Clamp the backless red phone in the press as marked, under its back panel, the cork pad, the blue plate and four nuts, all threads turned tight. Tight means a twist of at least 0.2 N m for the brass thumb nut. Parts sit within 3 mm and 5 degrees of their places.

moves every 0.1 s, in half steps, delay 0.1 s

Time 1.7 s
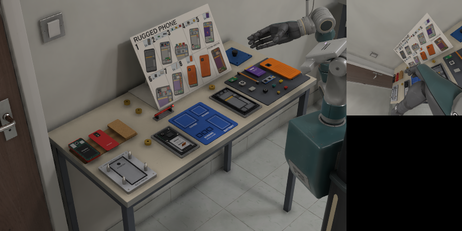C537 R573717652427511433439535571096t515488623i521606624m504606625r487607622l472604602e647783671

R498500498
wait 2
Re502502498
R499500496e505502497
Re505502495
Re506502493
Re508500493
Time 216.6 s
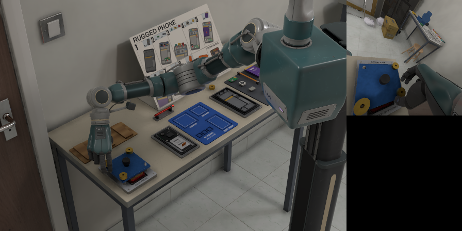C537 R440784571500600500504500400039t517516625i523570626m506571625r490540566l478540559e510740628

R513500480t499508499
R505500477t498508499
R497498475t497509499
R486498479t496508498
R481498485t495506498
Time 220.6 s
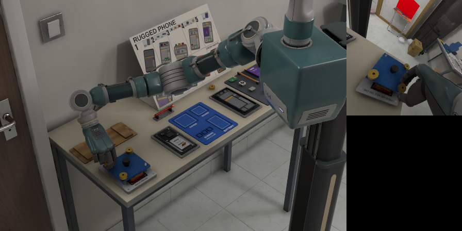C537 R439784574501600500556500417022t515526625i524563626m506563626r490540566l478540559e497733618

R502500500502588502500t501515496i499492498m500495497r500500497l501500497
R504500501502602502500t501512497m500496498
R502498500500604502500t502512497i499491497m500495498r500500497
R502498500500606502500t503513497i498490497m500494498r500500497l501501498
R502498500500606502500t504515495m499493497l501501498
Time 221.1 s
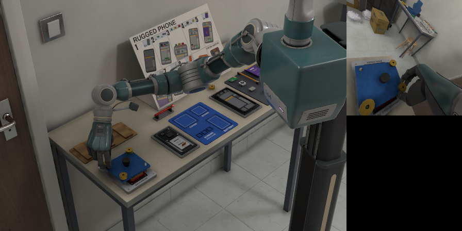C537 R438784574501600500477500403018t514530624i525562626m506564625r490540562l479540556e513741631

R502498500500604502500t504517495i498489497m499492497r500500497l500500498
R502498498502604502500i498488496r500500497l500500498e549544482
R500496498502606502500m500492497l500500498
R500496500500602502500r500501497l500501498
R502496500500574500500
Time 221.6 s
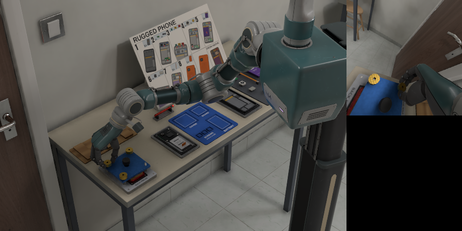C537 R439784574500600499407500463017t515530624i525562626m506562625r490540559l479540553e528751631

R502496500502542500500
R502496500502518500500r500501499l500501499
hold
hold
R502496500502522500500i497488496m500494498r499501499
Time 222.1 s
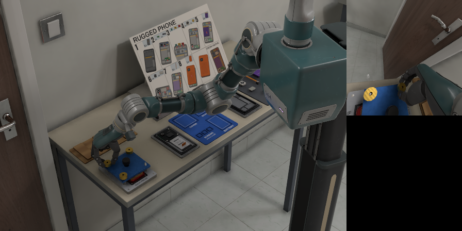C537 R439784574500600499400500490017t515530624i525562626m506562625r490542556l478542551e530757623

R502496500502544500500
R502496498500550500500
R502496500500544500500
R502496500502528500500
R502496500502514500500
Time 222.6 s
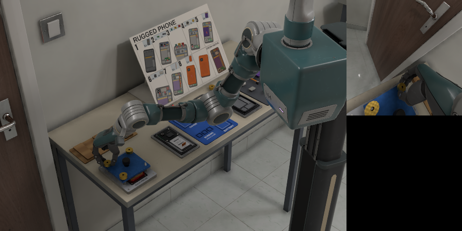C537 R439784574500600499403500525017t515530624i524562626m506562625r490542556l478542551e531760613

hold
hold
R502496500500496500500t502513496i498491497m500496498
R502496500500490500500t500505499i499497499m500499499
R502496500500482500500t500499500i500501500m500501500
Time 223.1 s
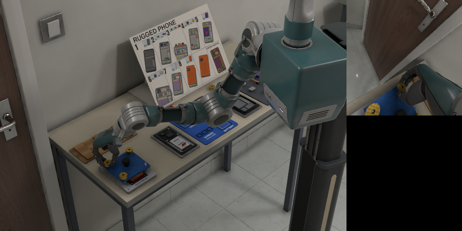C537 R439784574500600500403500526018t516529624i524563626m506562625r490542556l478542551e531760612

R502496498500470500500i500501500m500502500
R502496498500440500500t499499500i500502500m500502500
R502498498500410500500t499498500i500502500m500503500
R502500498500396500500t499496499i500506499m500505500r500499501l500499501
R503500497498392498500r501497503l500500503
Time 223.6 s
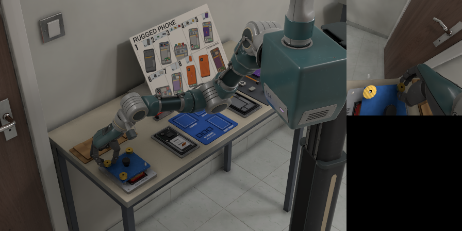C537 R438784575500600500403500476024t515526625i524566626m506565625r490542556l478542551e530756624

R503500497498392498500t500498500i499503500r500498506l500499504
R502500498498392500500r500499505l501498506e450450530
R502498498496394499500t500501500
R505498497497394497500t500501500r500500502l500499502
R504498499498392498500r500500502l500500502
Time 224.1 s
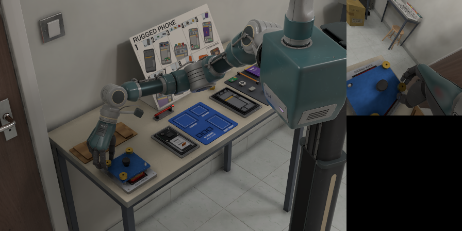C537 R438784574500600501465501406030t515524624i523570626m506569625r490540562l478540557e518743636

R503498497498392500500r500500502
R503496497498394500500r500500502
R505496497498400498500r500500502
R504496499498428498500l501499501
R504498499500460498500
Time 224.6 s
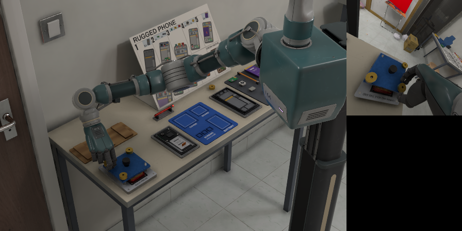C537 R438784574500600500555500416030t515524624i523569626m506569625r490540565l478540559e499733622

R504500501502482500500
R502498500500492500500
R502498498
hold
hold
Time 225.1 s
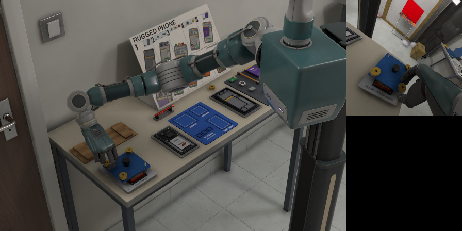C537 R438783574501600500565499424030t515524624i523569626m506569625r490540566l479539560e495730617

hold
R504500499502502502500t500505500i500494499m500496500
R505502497502506502500
R502500498500508502500i500494500m500496500
R502498498500510500500t500499500i500496500m500496500
R502500498500516500500i500501500m500496500
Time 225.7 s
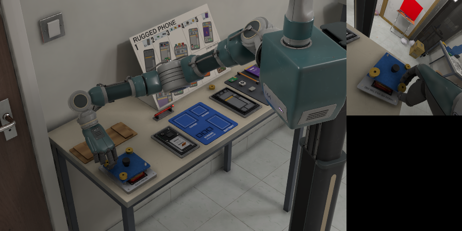C537 R438784574500600500562500421021t515528625i524564625m506565625r490540566l479539560e496731618

R502500498500530500500m500496500
R502500500500560502500t500501500i500499500m500501500
R504500501502588502500t500508498i500495499m500498499l500500499
R504498501502602502500t501515497i499492499m500495498r500500497l500500497
R502496500500606502500t502519494i499490497m500491496l501500497
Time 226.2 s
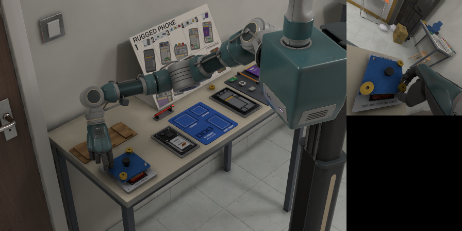C537 R438784574500600501515501401020t514528624i524563625m506563625r490540566l479539559e505736627

R502496498500608502500t503517495r500500497
R502496498500602502500t503517495i498490497m499490496r500500497l501501497e561528528
R502496498500572502500
R502496498500542502500r500500497
R500496498500520502500t504517495m500490496r500501497l500500498
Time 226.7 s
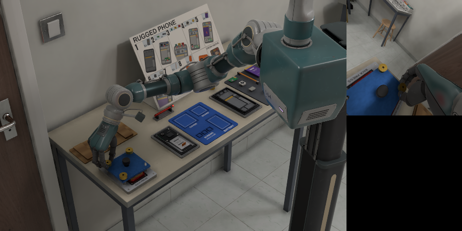C537 R439784574501600500437500423017t514530624i524562625m506562625r490540560l479540555e522744637

hold
Rt504518495r500501497l500500498
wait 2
Rr500501499l500501499
hold
R502494498
Rr499501499l500501499
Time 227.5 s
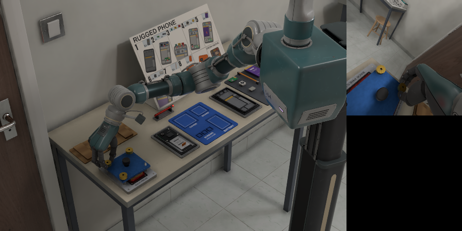C537 R438784574500600500434500424017t514529624i524562625m506562625r490541557l478541552e522745637

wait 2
R500494498500522500500
R500494498500544500500
R502494500502550502500
R502494500502544502500
R502494500500530500500
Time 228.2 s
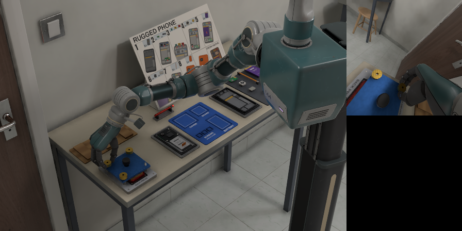C537 R438784574500600500418500442017t514529624i524562625m506562625r490542556l478542551e525748635

R502494498500516500500
Rt506519494r500501500
hold
hold
R502494500500496500500t503510498i499495499m500495498
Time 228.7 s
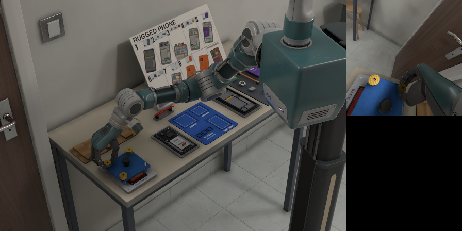C537 R438784574500600500411500455017t513529624i524561625m506562625r490543556l478542551e526750633

R502494500500492500500t499500500i500499500m500499500r500499500
R502494500502484500500t500499500i500501500m500501500
R502496498500472500500t500499500i500501500m500502500
R502498498500440500500t500498499i500502499m500502499
R502500498500410498500t500498500i500503500m500503500e457460517
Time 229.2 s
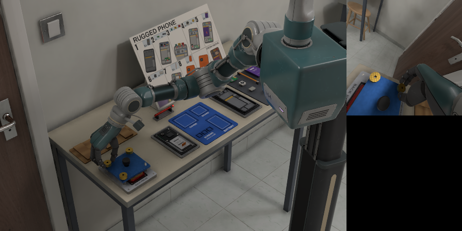C537 R438783574500600500417500444021t513527625i524563626m506564626r490542556l478542551e525747635

R502500500500396498500t501495500i500506500m500505500r500500503l500499503
R505500497498394498500t501498500r500499503
R505498497498394500500r500499507l501498506
R505498497498392498500t501501500
R504498499498392498500l500500503
